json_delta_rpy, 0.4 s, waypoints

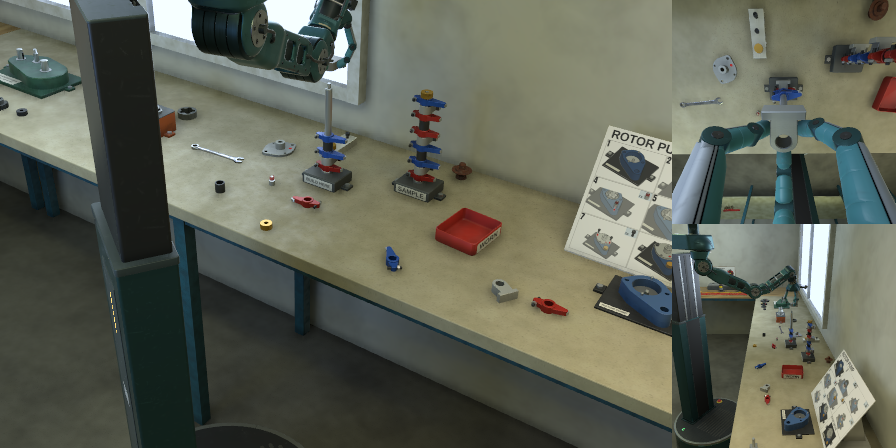R 460 450 331, 0 -1 -100, 3 -100 1, 30, tips 0 -24 151, 20 12 151, -19 11 151. Base. Camera -292 -1254 1037, 35 77 -53, 91 -40 2

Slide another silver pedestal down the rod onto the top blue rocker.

{"arm": {"position": {"x": -1.3, "y": -1.5, "z": -73.8}, "rotation": {"roll": 0.7, "pitch": -0.2, "yaw": 0.1}, "grip": 0.10, "thumb": {"thumb_x": 1.0, "thumb_y": 10.0, "thumb_z": -4.0}, "index": {"index_x": -10.0, "index_y": -12.0, "index_z": -6.0}, "middle": {"middle_x": 4.2, "middle_y": -3.1, "middle_z": -2.0}}}
